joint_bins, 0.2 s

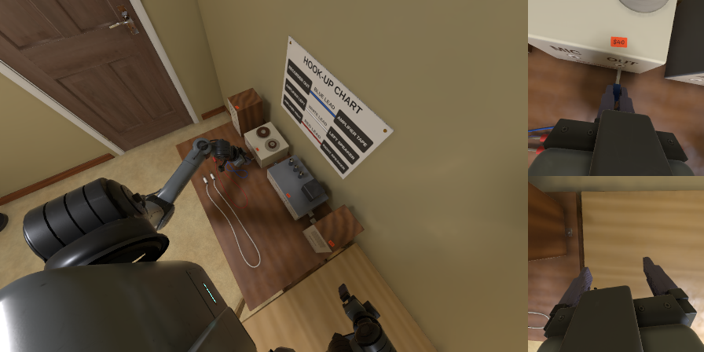R joints -27 -8 7 131 2 -83 -12, 337 -268 141, 34 0 -94, 1 -100 0, 94. L joints -10 20 26 92 -58 -46 28, 430 443 56, 47 -9 -88, -19 -98 0, 12. Torso joints 595. Base. Head 49 66. Camera 199 45 865, 27 31 -91, 75 -66 0

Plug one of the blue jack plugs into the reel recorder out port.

128 128 128 128 128 128 128 255 132 128 126 125 130 127 127 0 128 128 128 128 128 128
